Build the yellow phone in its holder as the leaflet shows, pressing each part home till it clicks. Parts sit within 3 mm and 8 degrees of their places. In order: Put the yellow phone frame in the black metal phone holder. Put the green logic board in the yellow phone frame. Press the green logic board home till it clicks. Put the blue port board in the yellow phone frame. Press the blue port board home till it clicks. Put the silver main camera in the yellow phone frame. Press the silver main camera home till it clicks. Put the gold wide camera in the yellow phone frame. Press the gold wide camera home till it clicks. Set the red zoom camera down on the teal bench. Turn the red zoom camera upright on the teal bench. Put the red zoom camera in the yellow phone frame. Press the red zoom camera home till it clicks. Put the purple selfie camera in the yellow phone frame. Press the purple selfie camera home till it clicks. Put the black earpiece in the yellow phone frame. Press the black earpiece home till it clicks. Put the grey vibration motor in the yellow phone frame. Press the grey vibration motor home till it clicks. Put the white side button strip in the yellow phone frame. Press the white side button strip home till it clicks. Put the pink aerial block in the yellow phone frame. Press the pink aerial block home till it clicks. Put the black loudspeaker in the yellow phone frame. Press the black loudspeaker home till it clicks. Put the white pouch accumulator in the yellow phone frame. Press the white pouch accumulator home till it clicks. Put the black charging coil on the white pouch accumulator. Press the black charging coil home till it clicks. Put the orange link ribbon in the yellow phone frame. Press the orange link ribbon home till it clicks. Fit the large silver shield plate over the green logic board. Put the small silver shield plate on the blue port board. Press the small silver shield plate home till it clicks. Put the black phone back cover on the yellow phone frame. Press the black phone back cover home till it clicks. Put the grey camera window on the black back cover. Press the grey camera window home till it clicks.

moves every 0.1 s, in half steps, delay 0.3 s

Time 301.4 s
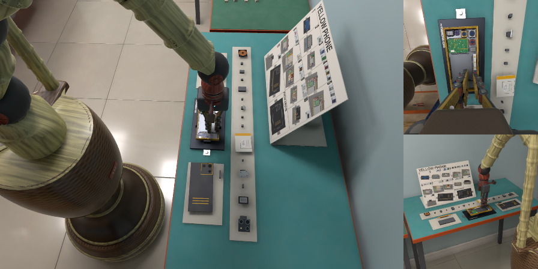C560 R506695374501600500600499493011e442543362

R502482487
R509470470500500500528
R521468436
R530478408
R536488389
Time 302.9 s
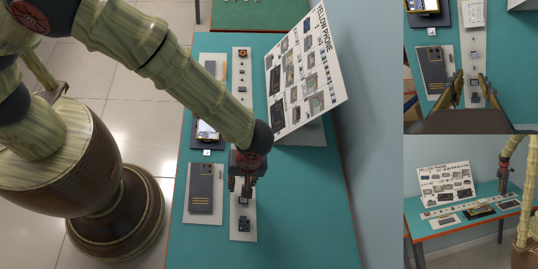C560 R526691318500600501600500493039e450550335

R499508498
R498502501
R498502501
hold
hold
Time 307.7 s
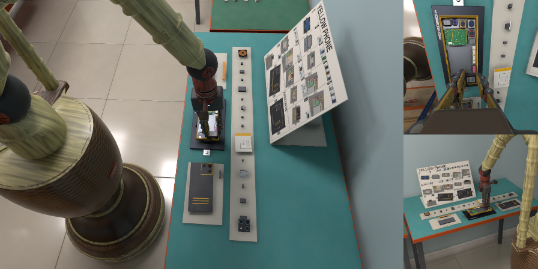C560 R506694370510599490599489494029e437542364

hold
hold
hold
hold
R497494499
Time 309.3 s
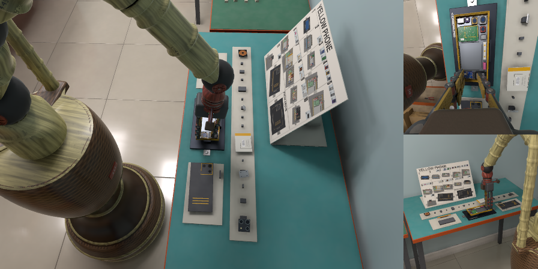C560 R500694367488599502599512494034e443544358

R497494499
R497486499
R497486499
hold
hold
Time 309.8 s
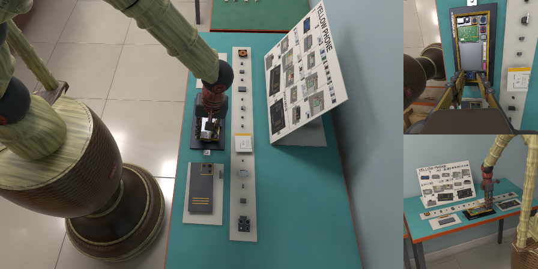C560 R500694367488599501599512494034e443544359

hold
R508484497497514499500
R519474494495530497540
R541474490494558496540
R556484485492582494540
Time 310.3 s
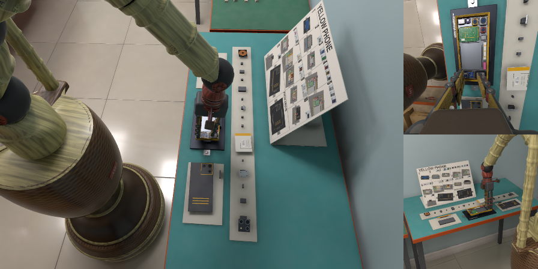C560 R500693367488599501599512493034e442544358

R566492484491596492540
R568498483493602492540
R568498483493602492539
R564500485495598491500
R557510487497586491500
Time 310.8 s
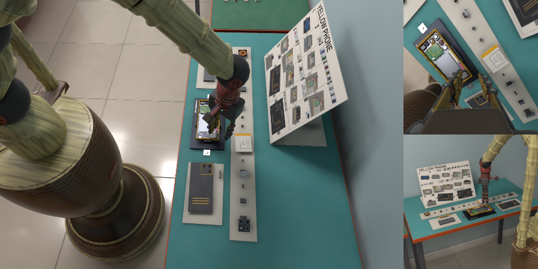C560 R516689364495600501566504425050e446546357

R545522489497570492500
R525526492499544496500
R509524495499520498500
R499516498
R497508499501500497500
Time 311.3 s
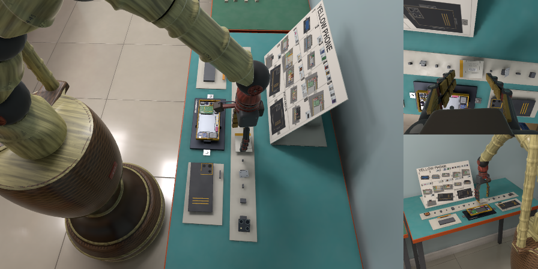C560 R530693361500600500503500400081e452551356

R497504499
R497502499
hold
hold
hold
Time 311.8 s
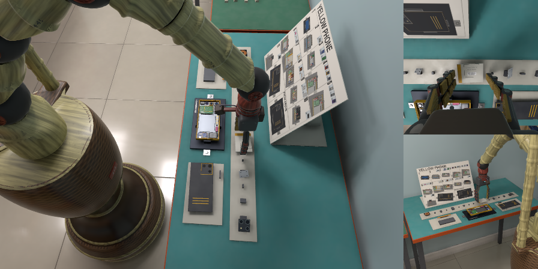C560 R530697361501600500498500400081e455554356

R497504499
R497512499
R497512499
R500506500500500500485
hold
R497496499
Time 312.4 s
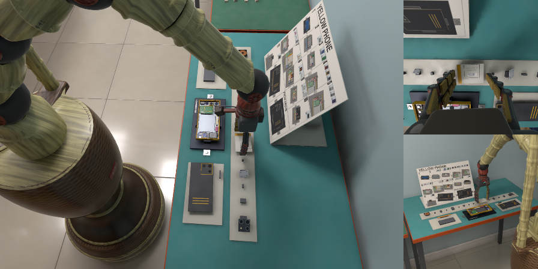C560 R530699361501600500498500400081e456556356

hold
hold
hold
hold
hold
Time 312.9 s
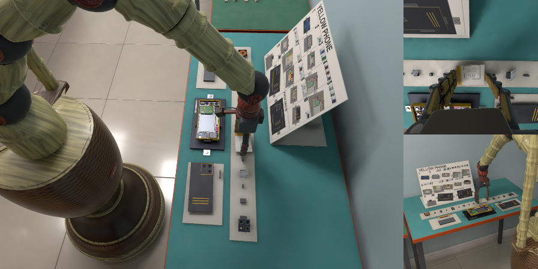C560 R531700361501600500498500400073e456556356

R497494499499500498493
R496478499
R487460506500502500504
R458446525501502504500
R426446544501504508500
R405462557501504510500
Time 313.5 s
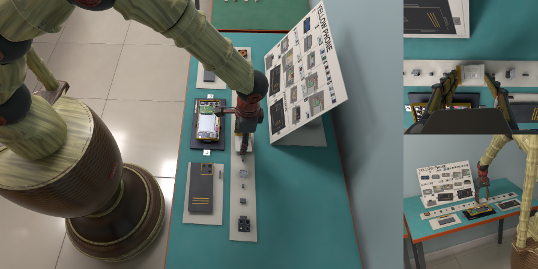C560 R530698361501600500498500400071e455555356

R398486562501504510500
R408502554501504510500
R426506544501504510500
R449510530
R467512515
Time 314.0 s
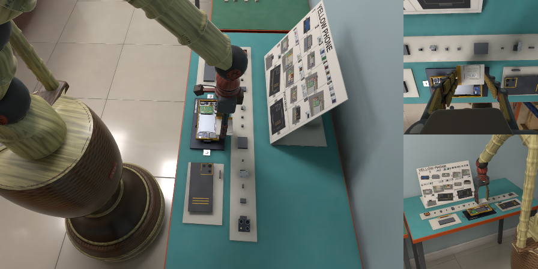C560 R511689373496600500495500400071e443544361

R485510505501500502500
R494506502501500502500
R498504501
hold
R497500499
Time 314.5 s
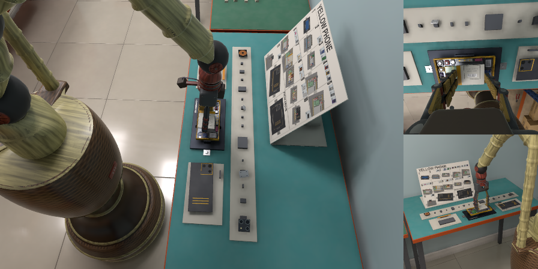C560 R500692380492600500493500400071e440543365

hold
hold
hold
R499500498500500506500
R499504498501500510500
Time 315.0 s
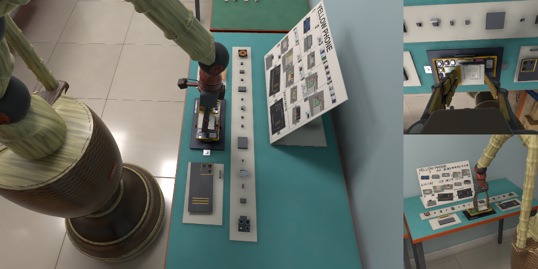C560 R500693380491600501493500400071e441544365

R501508497501500510500
R499506498501500508500
R497502499
R497500499500500500514
R496498499500500500505
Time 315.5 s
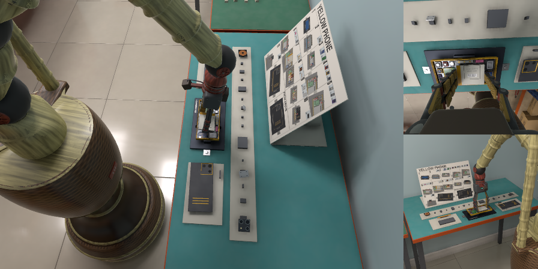C560 R500695380484599501493500400071e444546365

hold
hold
R499498498
hold
hold
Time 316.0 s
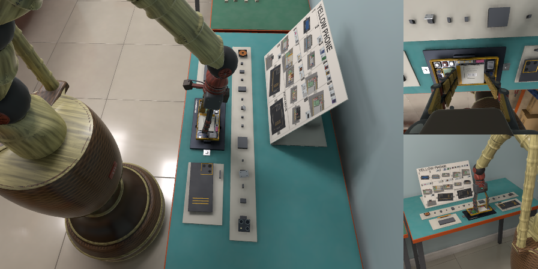C560 R500695380483599501493500400079e445547366

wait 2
R497492499
R496488495499500498500
R497490478499500490500
R496494457500500481500
R497496446500500475500
